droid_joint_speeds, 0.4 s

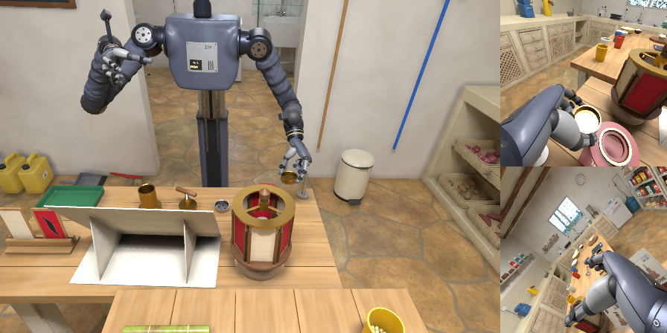R joints 34 38 -11 137 -139 64 -70, 515 -125 529, 41 91 -9, 91 -41 -2, 96, tips 15 -12 123, 21 106 124, 4 106 125, -13 107 122, -28 104 102. L joints -10 30 8 120 17 -60 74, 511 347 167, 50 -43 -76, -65 -76 0, 35, tips 15 -12 124, 15 -80 125, 6 -45 63, -10 -42 56, -22 -41 51. Torso joints 817. Camera 1346 200 787, -82 1 -57, -2 100 3

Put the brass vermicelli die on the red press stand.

[0.01, 0.00, -0.01, 0.00, -0.01, 0.01, 0.00, 0.00, 0.000, 0.000, 0.000, 0.000, 0.000, 0.000, 0.000, 0.000, 0.000, 0.000, 0.000, 0.000, 0.000, 0.000, 0.000, -0.24, -0.02, 0.02, 0.20, 0.02, 0.07, -0.05, 0.79, 0.000, 0.000, 0.000, 0.000, 0.000, 0.000, 0.000, 0.000, 0.000, 0.000, 0.000, 0.000, 0.000, 0.000, 0.000, 0.000]
